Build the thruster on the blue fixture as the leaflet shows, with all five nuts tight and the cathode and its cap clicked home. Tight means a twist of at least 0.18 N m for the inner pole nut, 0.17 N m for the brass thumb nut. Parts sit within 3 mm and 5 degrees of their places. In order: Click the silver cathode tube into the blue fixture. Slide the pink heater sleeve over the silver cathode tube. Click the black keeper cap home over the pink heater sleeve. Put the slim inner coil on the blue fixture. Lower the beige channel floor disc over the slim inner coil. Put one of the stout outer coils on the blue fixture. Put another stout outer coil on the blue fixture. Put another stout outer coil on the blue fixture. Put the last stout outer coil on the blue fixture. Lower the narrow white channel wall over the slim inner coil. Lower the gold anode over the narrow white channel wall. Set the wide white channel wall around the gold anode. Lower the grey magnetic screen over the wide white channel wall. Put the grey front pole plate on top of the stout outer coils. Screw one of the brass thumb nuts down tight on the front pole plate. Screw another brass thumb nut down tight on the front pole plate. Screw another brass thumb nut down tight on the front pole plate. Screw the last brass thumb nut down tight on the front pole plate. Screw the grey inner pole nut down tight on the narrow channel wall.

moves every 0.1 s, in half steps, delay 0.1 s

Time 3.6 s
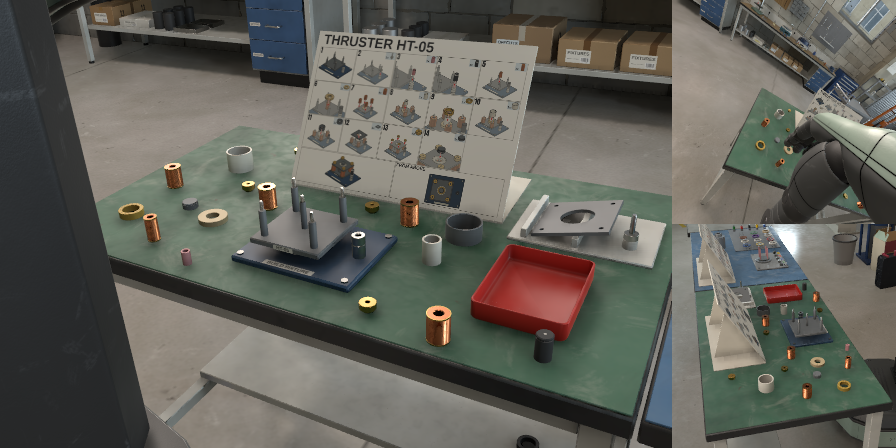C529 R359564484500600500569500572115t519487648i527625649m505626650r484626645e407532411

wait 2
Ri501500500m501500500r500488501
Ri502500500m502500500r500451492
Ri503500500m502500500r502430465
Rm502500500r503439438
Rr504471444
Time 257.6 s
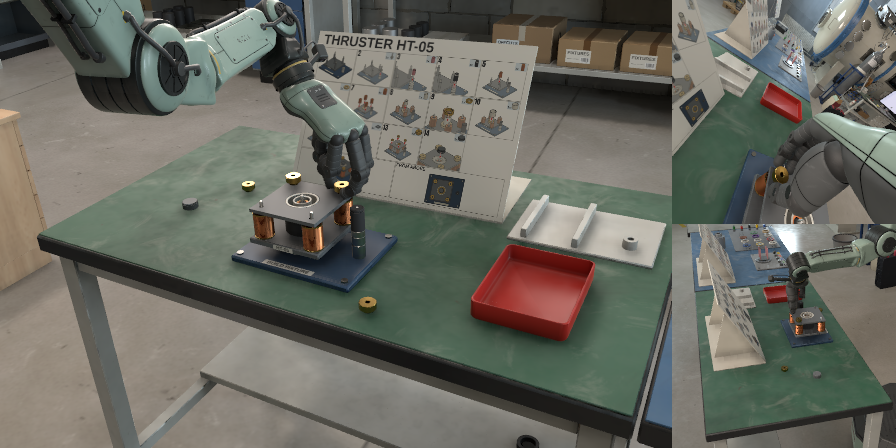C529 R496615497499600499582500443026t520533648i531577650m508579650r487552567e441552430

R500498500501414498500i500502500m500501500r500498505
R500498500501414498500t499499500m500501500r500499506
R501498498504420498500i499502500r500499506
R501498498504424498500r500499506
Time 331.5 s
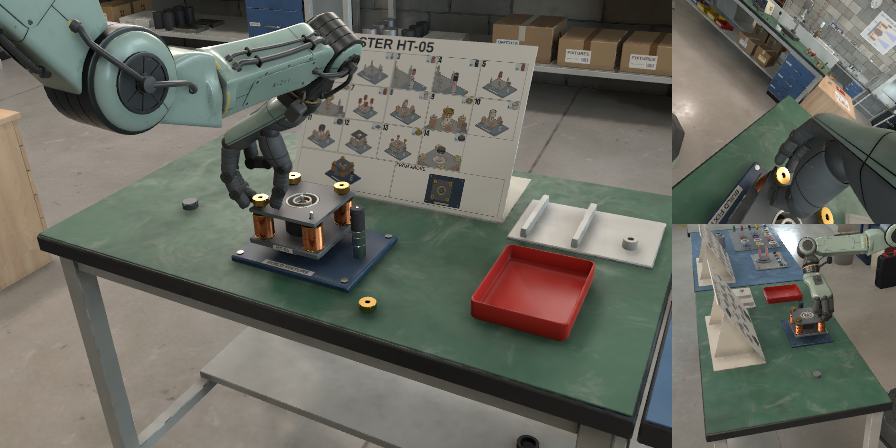C529 R465615488500600501403500525029t520532648i531581650m508580650r486548580e447540418

R500498500497488501500
R498500499
R498498499500500500500
hold
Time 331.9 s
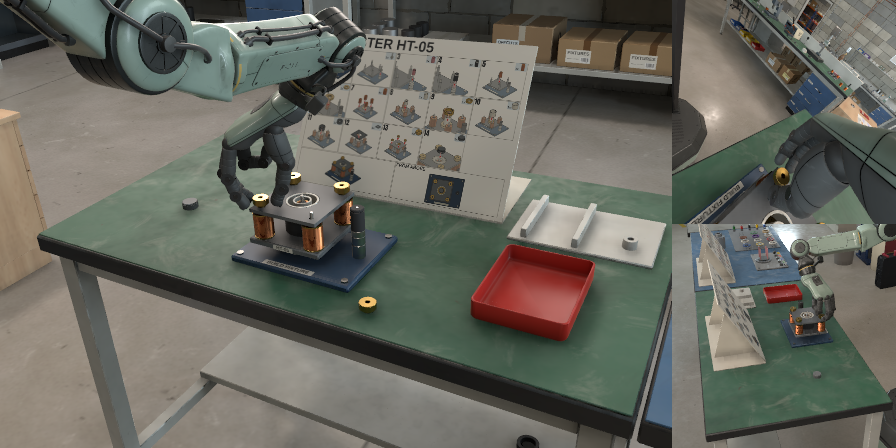C529 R465615487500600500401500514029t520532648i531581650m508580650r486548580e447539421

R502500501
hold
hold
hold
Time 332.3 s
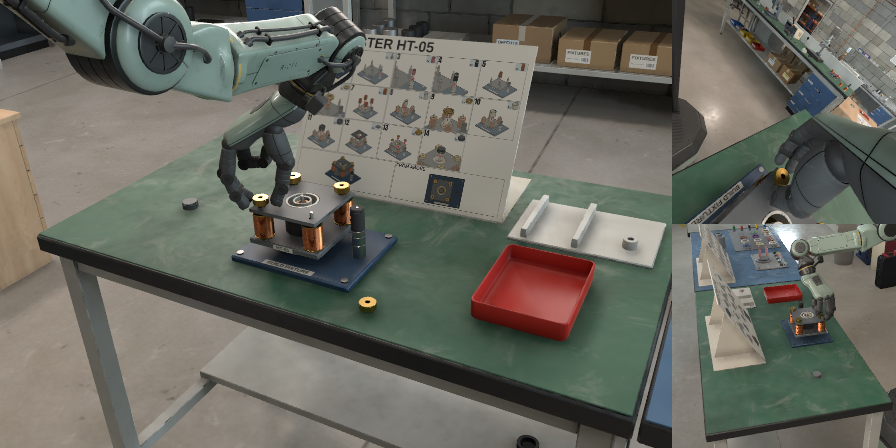C529 R465615488500600500401500514029t520532648i531581650m508580650r486548580e448538421

hold
hold
R498500499
hold
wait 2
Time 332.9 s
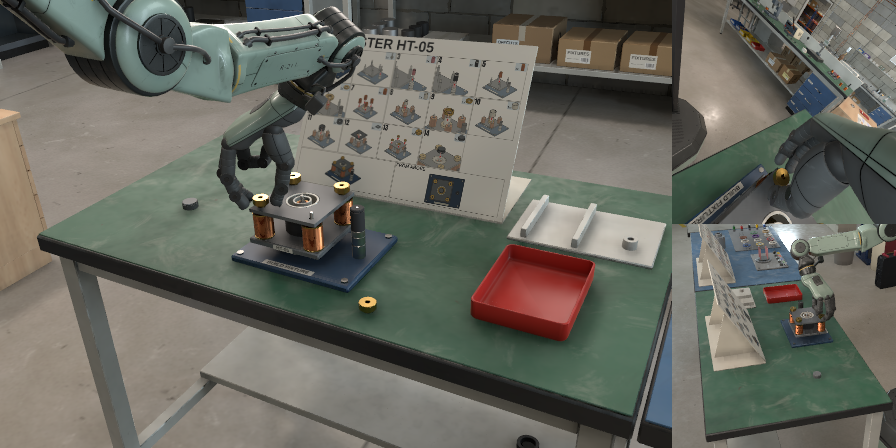C529 R465615487500600500401500514029t520532648i531581650m508580650r486548580e447539420

Rt500503500i500496500m500496500
R500500500500506500500t500507500i500495500m500495500
R500500500500534500500t500509500i500495500
R499500497500560500500t500504500i500495500m501495500
R498500496500574500500t500498500i500495500m501500500
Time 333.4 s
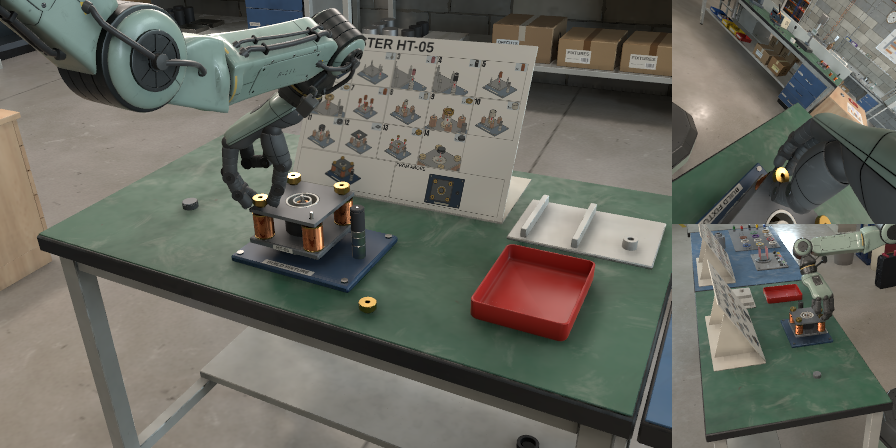C529 R465615488500600500407500537019t519537649i531575650m508576650r486548580e444545413

R495500497500582500500t501504499i499498499m500498499
R497500498503584499500t501511497i499497498m499494497r500501497
R501500498503582499500t502518495i499495498m499491497r500500496
R500500500502578501500i499494498m499491496
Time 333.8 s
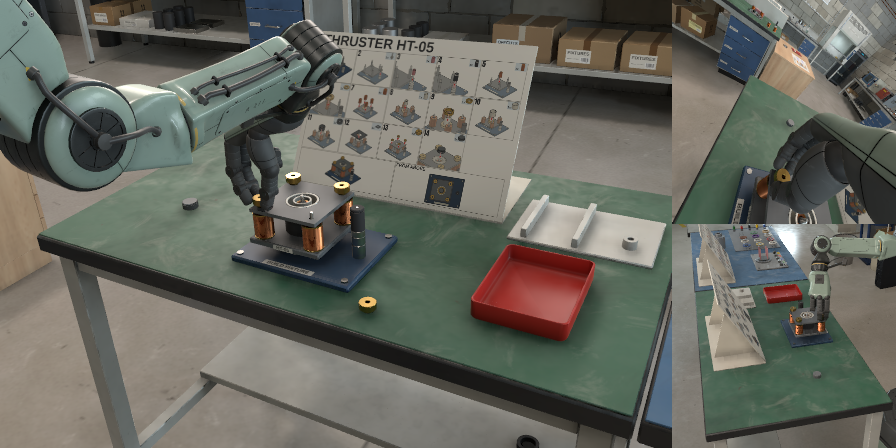C529 R465615487500600500446500584016t520539648i530572649m508576650r486549577e432556397

R500500500500574500500i499493498m500490496r500500497
R498500499501570498500t500515495m500489496r500500497
R498500499501566498500r500500497
R499500497501562498500r500501497
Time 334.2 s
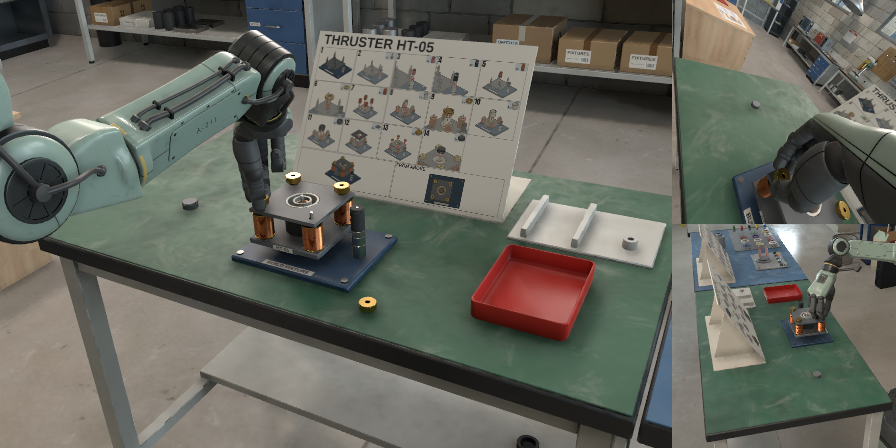C529 R464615487499600500497500600015t520540648i531572649m508576650r486548573e422561387

R501500498501558498500r500501497
R501500498501556498500
R501500498500554500500r500501497
R501500498498554499500
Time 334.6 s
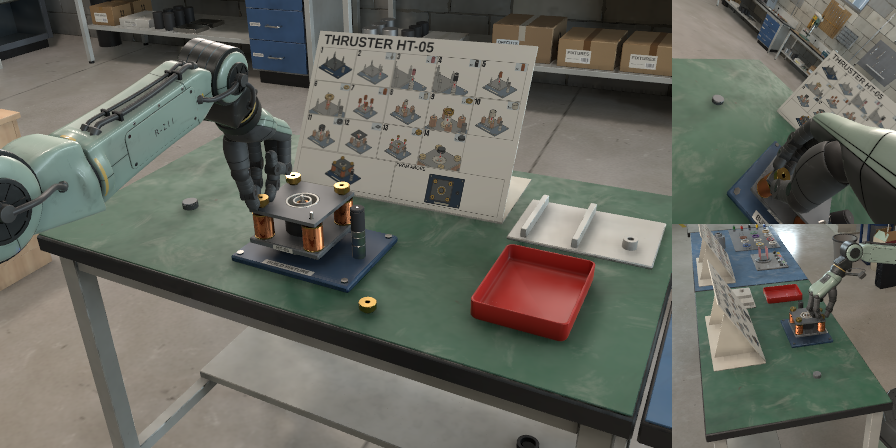C529 R464615488499600500540500592015t520540648i531572649m508577650r486550570e416563382

R499500497498554499500
R499500497498556499500r500501498
R500500496498556499500
R500500496498558499500
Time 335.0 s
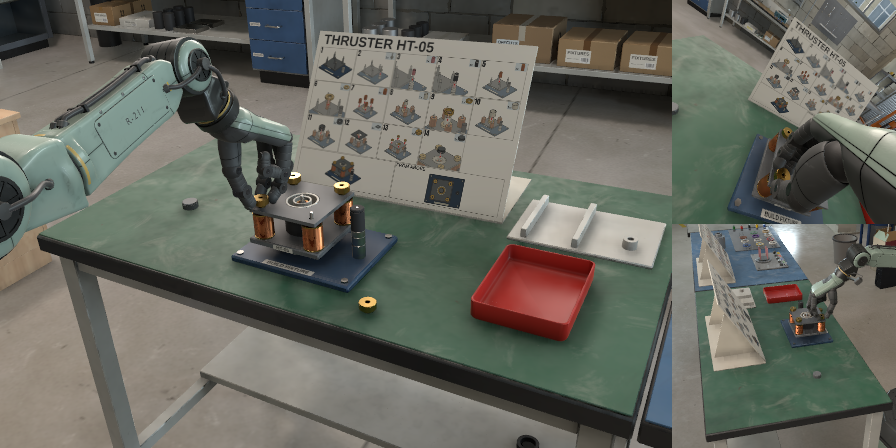C529 R464615488500600501574500567015t520540648i531572649m508577650r486551567e414563383

R499500497498560499500
R499500497498564499500
R498500496497568501500
R498500496497572501500
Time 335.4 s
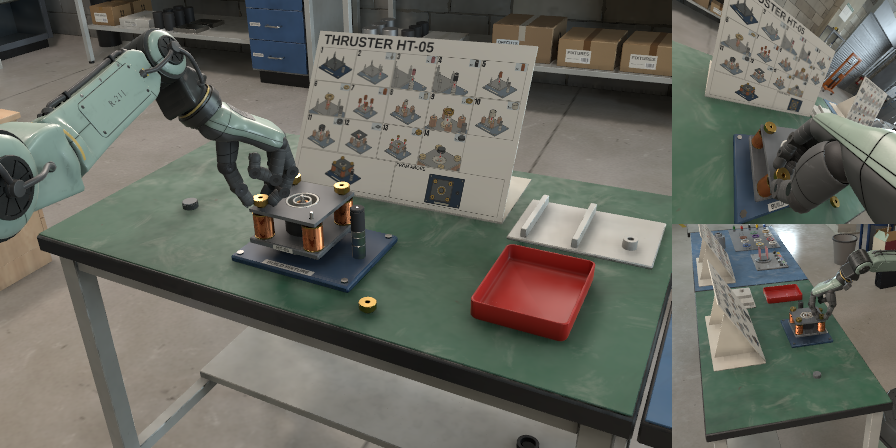C529 R464615488500600501597500525015t520540648i531572649m508577650r486551567e414561392

R498500496497578501500
R498500496497582501500
R498500496496584502500
R498500496496584502500
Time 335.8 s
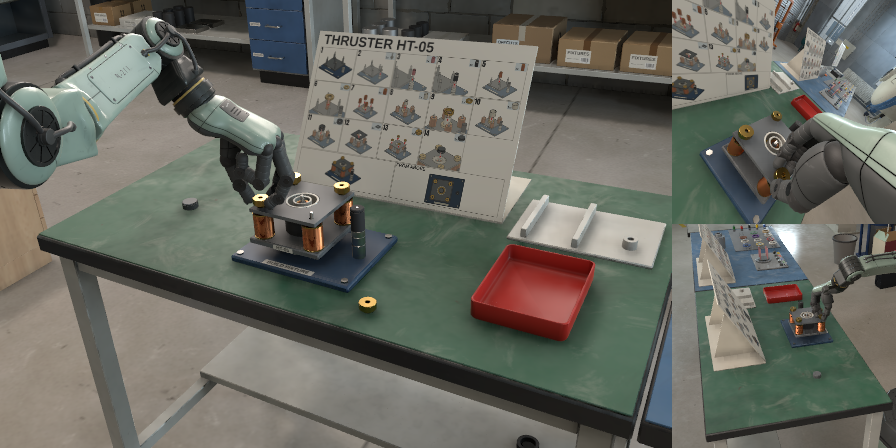C529 R465615489501600502594500465015t520540648i531572649m508577650r486551567e417554410

R498500496496582502500t499513496m499488495r500501500
R496500495496578502500
R496500495498574503500
R496500495498566503500
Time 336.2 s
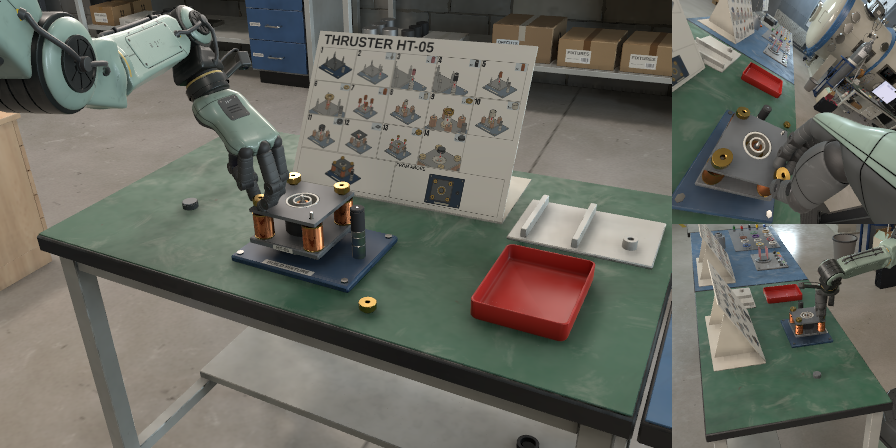C529 R465615489501600501558500418015t521540648i531572649m508576650r486552567e423541429

R496500495498560503500
R493500496498552503500
R493500496498530503500
hold
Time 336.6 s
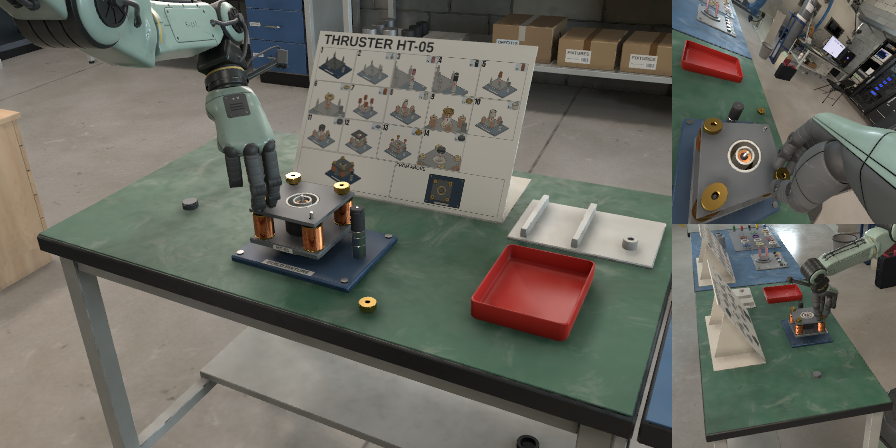C529 R465615489501600501525500403015t521540648i531572649m508575650r486552567e429530439

Rt498515495m500490496
hold
Rt498510498i499496499m500493498
R492500498499498502500t500502500i500499500m500498500
Rt500499500i500501500m499500500
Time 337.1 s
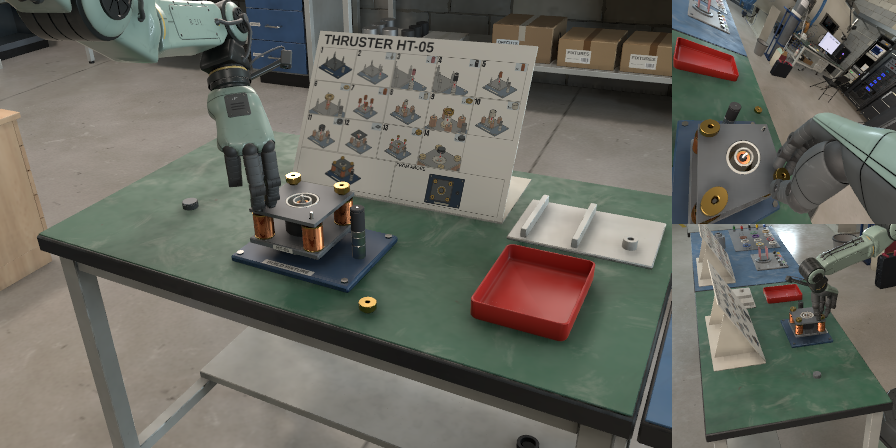C529 R465615489501600501525500403016t521539648i531572649m508576650r486552567e429530439

R492500498499498502500m499500500
R492500498499490502500t499499499i500501499m500501499
R497500498499468502500
R498500496497450501500t499497500i499502500m500504500
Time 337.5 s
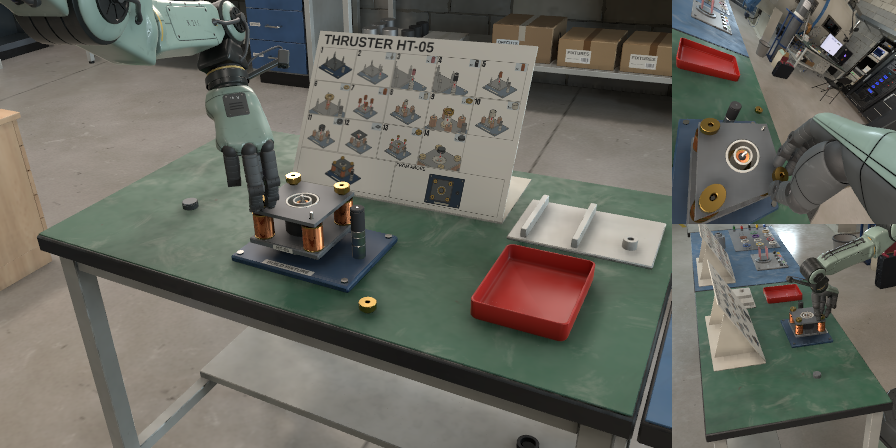C529 R465615489500600501531500405020t521537648i532575649m508577650r486552567e427534436

R497500498498442499500t500496500i499503500m500504500
R497500498500432500500m500503500
R497500498500426500500
R499502497500422500500r500500501
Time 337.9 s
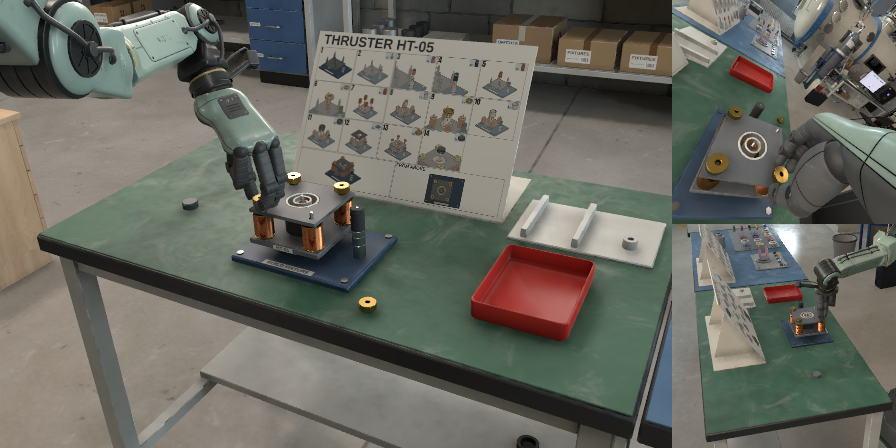C529 R464615488500600500571500430027t521534648i531578649m508581650r486552567e420547422

R499502497500418500500r500499503
R498500496501416498500t499499500r500498504
R498500496501414498500i500501500r500499506
R499500497501416498500r500499506
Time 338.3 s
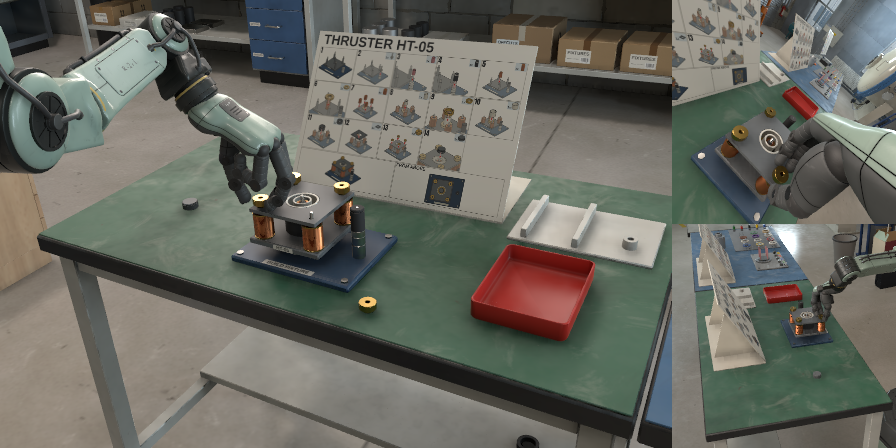C529 R464615488499600500599501484027t520533648i531579649m508581650r486551570e415557402

R499500497501422498500r500499505
R499500497501428498500
R501500498500432500500i500501501r500499503
R500500500500434500500t500499501r500499503
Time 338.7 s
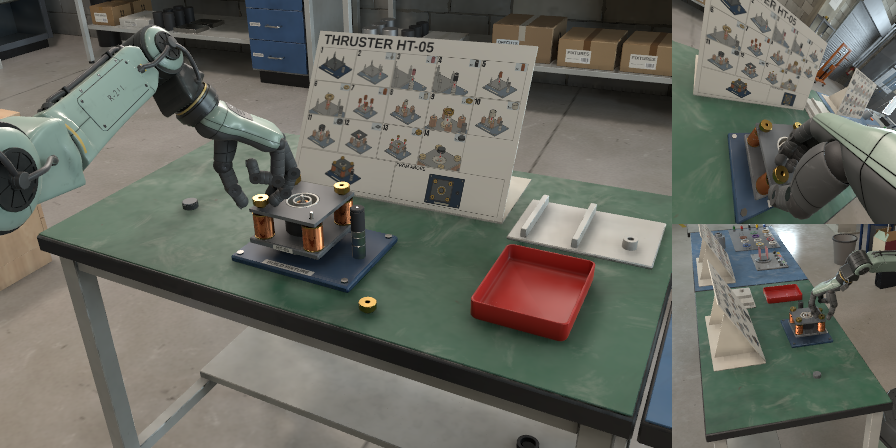C529 R464615488500600499591500541028t520533648i531580649m508581650r486549576e414562388

R501502498502438501500
R499502497502442501500
R501500498503444499500r500500501
R501500498500446500500
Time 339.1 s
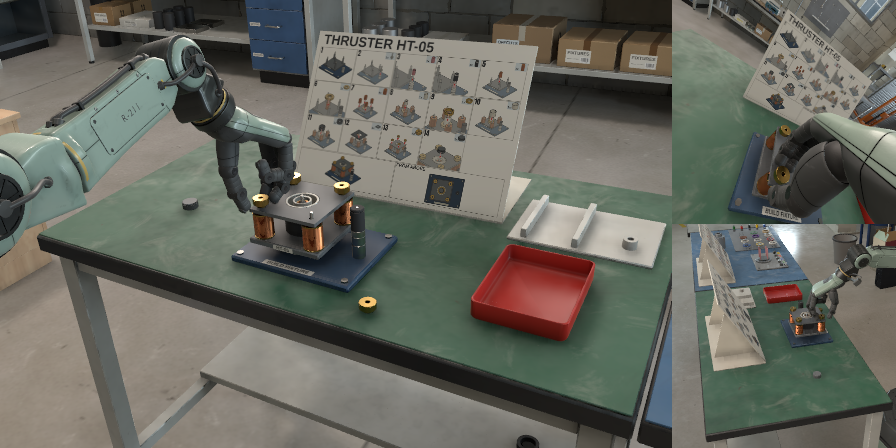C529 R464615488500600500563500577030t520532649i531581650m508581650r486548579e415563382

R504500498500446500500
R503500499500444500500
R501502498500444500500
R503500499501444503500
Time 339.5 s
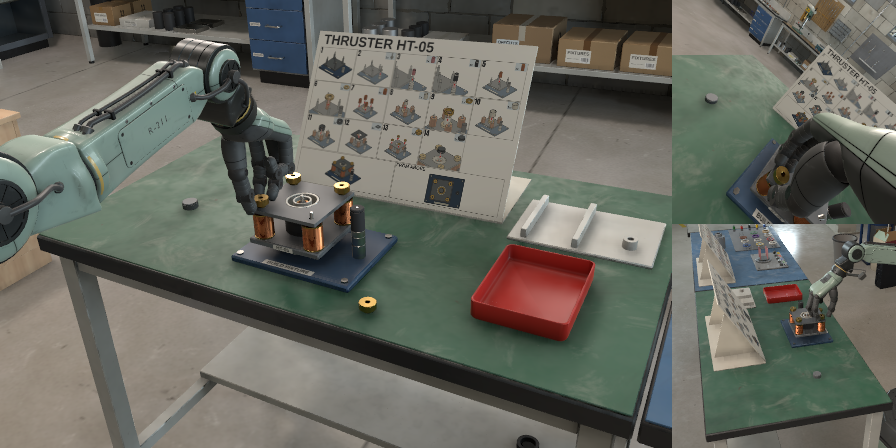C529 R464615487501600500526500597030t520531649i531581650m508581650r486549580e418562383

R503500499501442503500
R503500499500438500500
R502500501500434500500
R502500501499430502500
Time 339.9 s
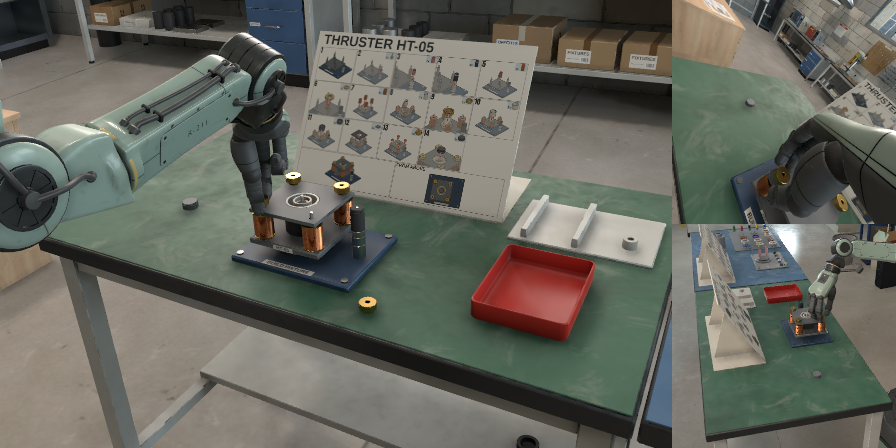C529 R465615487501600501480500598030t520531649i531580650m508581650r486549580e426560390

R502500501497426501500
R503500499497422501500
R502500501497416501500
R502500501497416501500
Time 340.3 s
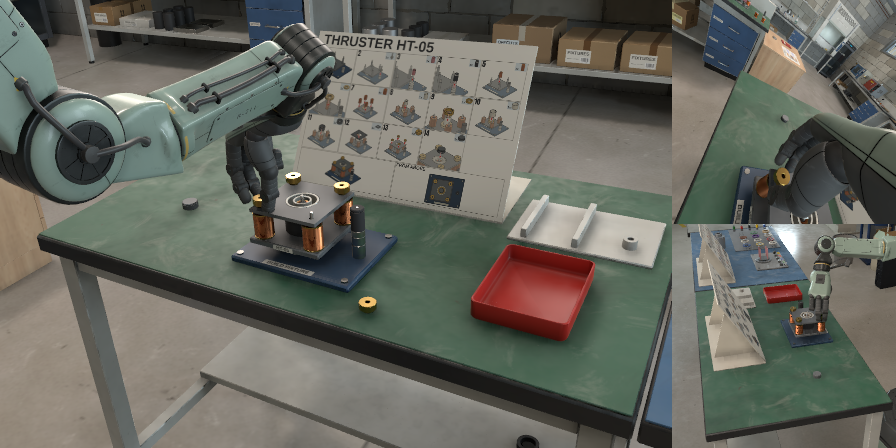C529 R465615487501600501429500571030t520531649i531580650m508581650r486549580e438552404

R502498501497420501500
R500498500497426501500
R498498499497444501500
R498498499497474501500
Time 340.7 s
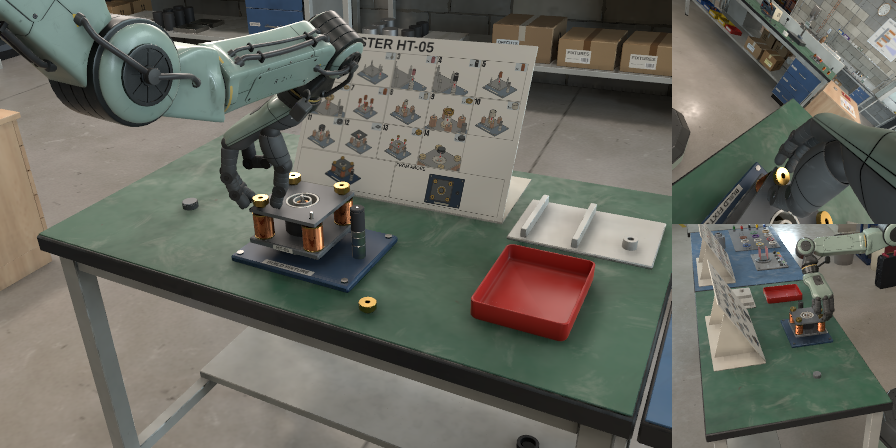C529 R465615487500600501402500520030t520532649i531580650m508581650r486549580e447540419

hold
hold
R500500500
R499500502500500500500
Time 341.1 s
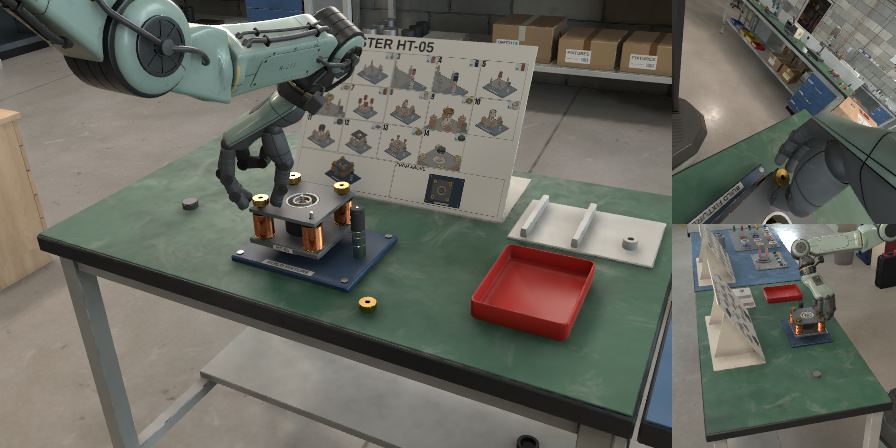C529 R465615487500600500401500514030t520532649i531580650m508581650r486549580e447539420

Rt500505500i500496500m500497500
R500500500t500506500i500494500m500493500
R501500498500518500500t500506500i500494500m500495500
R501500498500548500500t500501500i500494500m500495500
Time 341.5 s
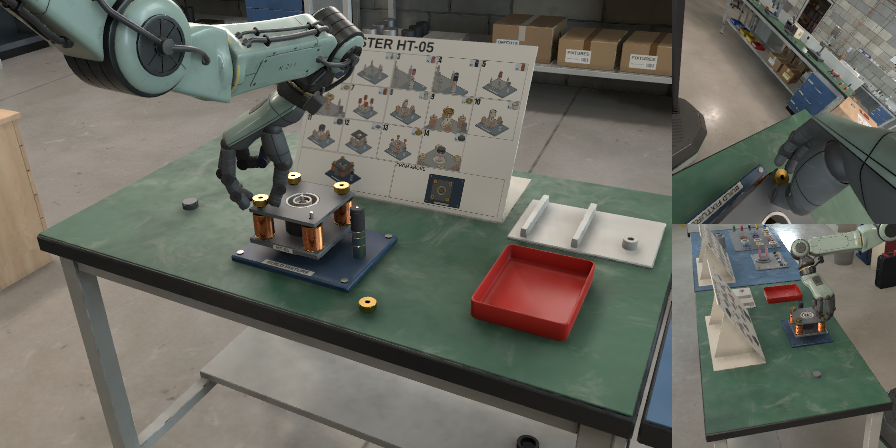C529 R465615488500600500401500516022t520535649i531576650m508576650r486549580e447540419

R499500497500568500500t500502499i500499500m500499500
R497500498500578500500t501516495i499493497m500493497r500500498
R497500498502584501500t503531488i498487494m499486493r500500496
R499500497503584499500t505540482i497482492m499480490
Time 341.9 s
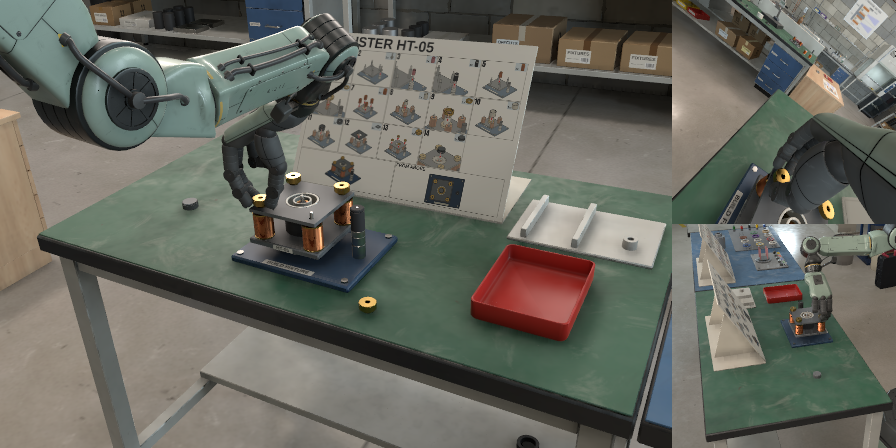C529 R465615487500600499423501563016t519538648i531571649m508575650r486549579e437553403

R500500500501582498500i497484494r500500496
R498498499501578498500t505537484m499479490r500500497
R498498499503572499500r500500497
R500498500502568501500t505535484r500501497
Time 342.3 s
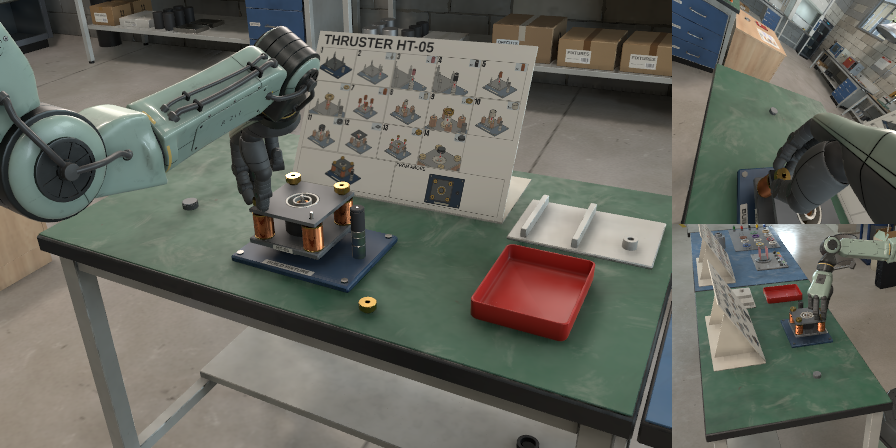C529 R464615487500600499473501596013t519541648i531571649m508576650r486549574e425560389

R500498500500564500500t505534485i497485494m499480490r500501497
R498498499501560498500t504531487i498486495m499481491r500501497
R499498497501556498500t503529488i498487495m499482492r500501497
R499498497501554498500
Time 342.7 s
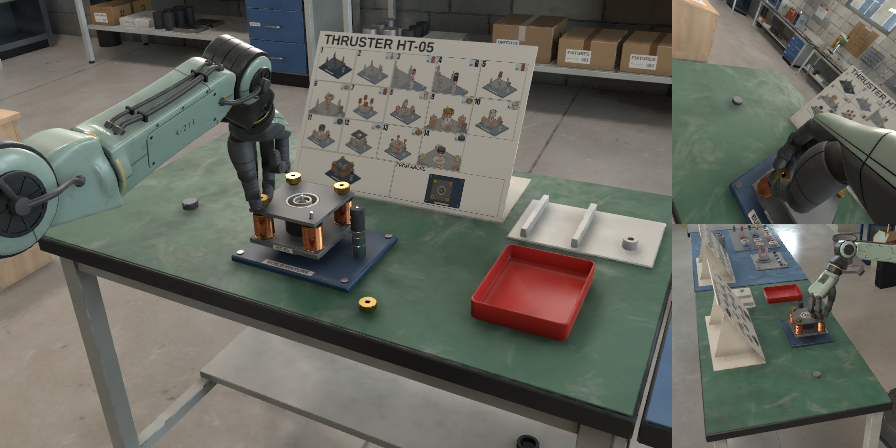C529 R464615487499600500520500598013t520541648i531571649m508576650r486550570e418563383

R498498499499554497500t503527489r500501498
R499498497498554499500m499482492r500501499
R499498497500556500500t503526490i497488496r500501499
R499498497500556500500
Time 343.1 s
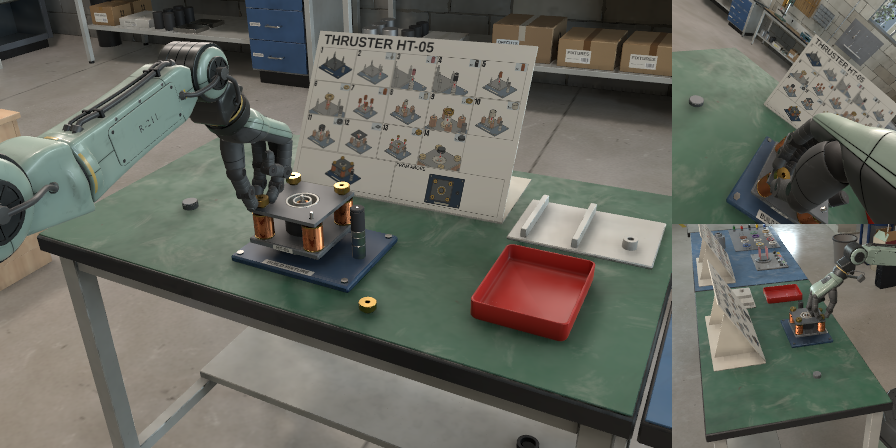C529 R464615488499600500558500582013t520541648i531571649m508576650r486551568e415563382

R499498497498556499500t503527489i497487495
R499500497498558499500
R498500499498562499500
R498498499497566501500
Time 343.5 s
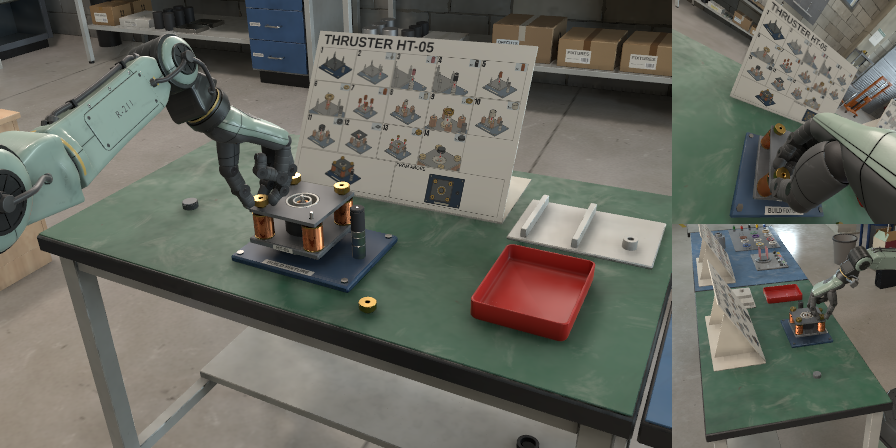C529 R464615488500600501587500549014t521541648i531572649m508576650r486552567e414562388

R498498496497570501500t502529489i497486495m499481491
R498500496497576501500
R499500497497580501500
R498500496497584501500
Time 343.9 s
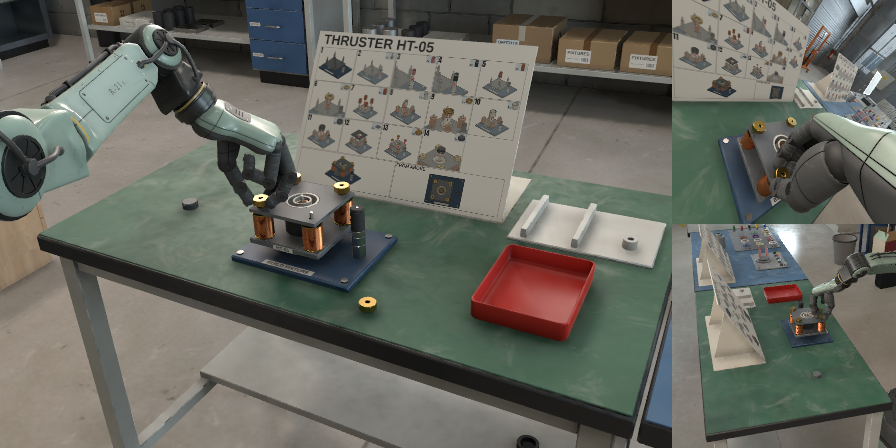C529 R464615488500600501600500496014t522541648i531572650m508576650r486552567e415557403

R498500496497584501500t501527489
R498500496496584502500
R498500496496580502500t500525490i497487495m499483492
R498500496496576502500
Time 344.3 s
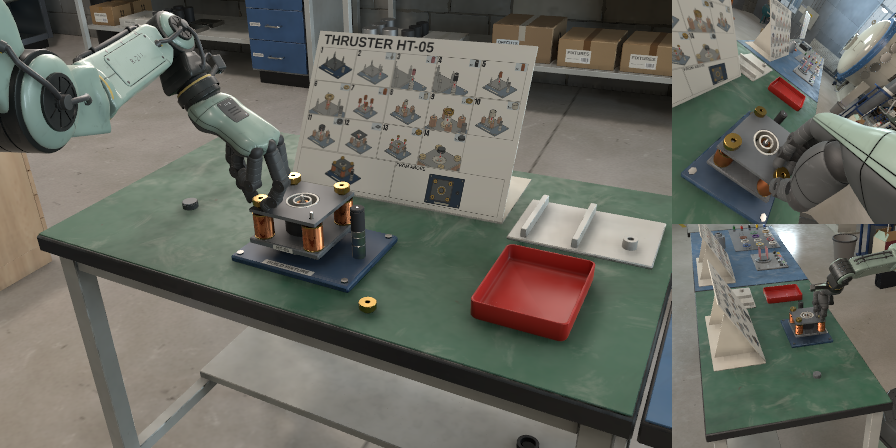C529 R465615489501600501578500437014t522541648i531572650m509575650r486552567e420546422

R498500496496570502500
R496500495498564503500t500527489
R495500497499558502500
R495500497499540502500t500529489i497486495m498482492
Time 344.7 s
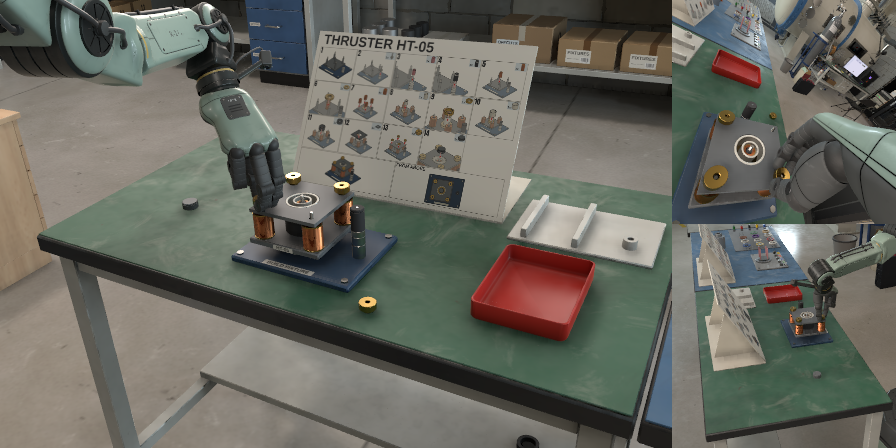C529 R465615489501600501537500407014t522540648i531572649m509575649r486552567e428532437

R495498497498518503500
hold
hold
R493500496499498502500t499526490i498488496m500485493
